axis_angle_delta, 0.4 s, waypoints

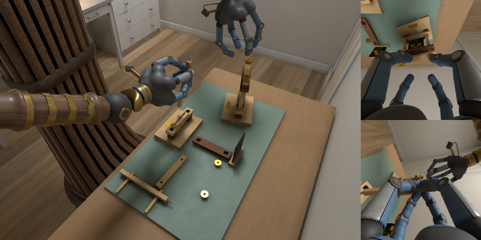R 465 24 272, 29 95 -15, 83 -16 54, 14, tips 0 -18 177, 14 -5 176, -2 16 177, -16 5 176. L 604 219 289, 37 -2 -93, -54 81 -23, 63, tips 0 41 179, 41 0 178, 0 -41 179, -41 -1 179. Base. Camera 714 -577 720, -29 64 -72, 92 40 -2

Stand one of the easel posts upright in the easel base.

right position: -0.1 1.7 -2.4; rotation: 0.51 -0.64 0.57 13.4; gripper: 0.0; thumb: -0.2 1.2 -0.7; index: -1.3 1.7 -0.8; middle: 1.4 -1.7 -1.1; ring: 1.7 -1.6 -1.1
left position: 0.0 0.0 0.0; rotation: -0.95 -0.17 -0.27 0.1; gripper: 6.3; thumb: 0.0 0.0 0.0; index: 0.1 0.0 0.0; middle: -0.1 0.0 -0.1; ring: -0.1 0.0 0.0
base: 0.0 0.1 0.0
